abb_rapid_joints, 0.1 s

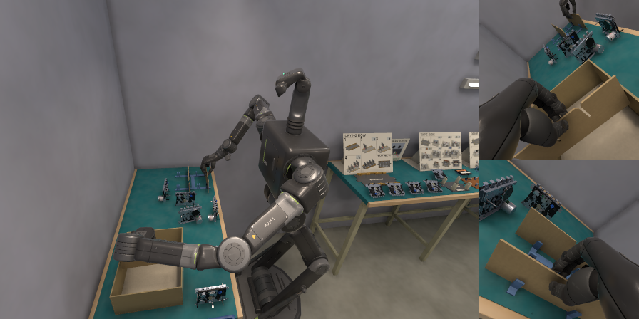R joints 62 101 -115 121 -23 -23 108, 282 -451 865, 16 -1 -99, 99 -3 16, 3, tips 15 37 124, 24 55 125, 6 55 125, -10 40 66, -22 39 60. L joints 59 25 -49 52 98 -83 -82, 546 139 930, -1 -17 -99, 10 98 -17, 0, tips 15 -39 123, 23 -51 125, 6 -49 125, -10 -43 56, -22 -41 51. Torso joints 372. Base. Camera 402 788 1686, -22 -84 -50, -98 21 8
T_ROB_R: MoveAbsJ [62.3,101.5,-115.2,121.2,-23.0,-23.1,107.5], vmax, fine, tool0;
T_ROB_R: g_MoveTo 2.8;
T_ROB_R: Set_thumb [14.9,36.7,124.2];
T_ROB_R: Set_index [23.6,54.5,125.3];
T_ROB_R: Set_middle [6.1,54.5,125.2];
T_ROB_R: Set_ring [-9.7,40.0,66.0];
T_ROB_R: Set_little [-21.7,38.6,59.9];
T_ROB_L: MoveAbsJ [59.2,24.6,-49.1,52.2,98.2,-82.9,-81.7], vmax, fine, tool0;
T_ROB_L: g_MoveTo 0.0;
T_ROB_L: Set_thumb [15.1,-38.9,123.1];
T_ROB_L: Set_index [23.0,-51.2,124.7];
T_ROB_L: Set_middle [6.3,-49.0,125.4];
T_ROB_L: Set_ring [-9.9,-43.0,56.0];
T_ROB_L: Set_little [-21.9,-41.4,50.8];
Set_torso [372.3];
Set_base [0.0,0.0,0.0];

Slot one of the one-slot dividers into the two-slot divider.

T_ROB_R: MoveAbsJ [62.3,101.5,-115.2,121.2,-22.9,-23.2,107.5], vmax, fine, tool0;
T_ROB_R: g_MoveTo 0.4;
T_ROB_R: Set_thumb [14.9,40.7,124.2];
T_ROB_R: Set_index [23.5,50.7,125.3];
T_ROB_R: Set_middle [6.0,50.9,125.1];
T_ROB_R: Set_ring [-9.7,40.0,65.7];
T_ROB_R: Set_little [-21.5,38.6,59.9];
T_ROB_L: MoveAbsJ [58.2,22.0,-49.4,46.0,97.5,-82.6,-87.9], vmax, fine, tool0;
T_ROB_L: Set_thumb [17.5,-75.9,101.2];
T_ROB_L: Set_index [18.6,-32.2,114.1];
T_ROB_L: Set_middle [3.4,-27.0,109.6];
T_ROB_L: Set_ring [-10.2,-42.4,55.8];
T_ROB_L: Set_little [-21.2,-40.6,51.5];
Set_base [-0.2,0.1,0.0];
